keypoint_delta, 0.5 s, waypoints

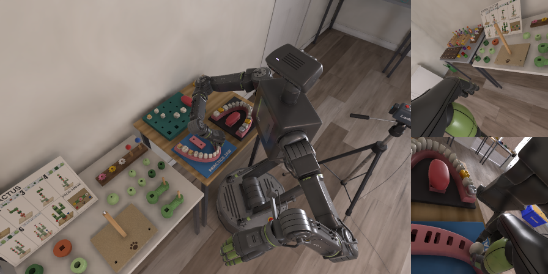R 76 1068 767, 6 100 1, 98 -6 18, 7, tips 15 33 124, 16 64 125, 6 45 63, -10 42 57, -21 41 52. L 122 797 185, 0 100 0, 98 0 18, 96, tips 15 12 123, 21 -106 124, 4 -106 125, -13 -107 122, -28 -104 102. Base. Camera 1124, 1 80 61, 100 -1 0

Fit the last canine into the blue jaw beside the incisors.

R500503500507499500494500498t500504499i500495498m500500500r500500500l501499501 L500500500500500500500500500 B500500500
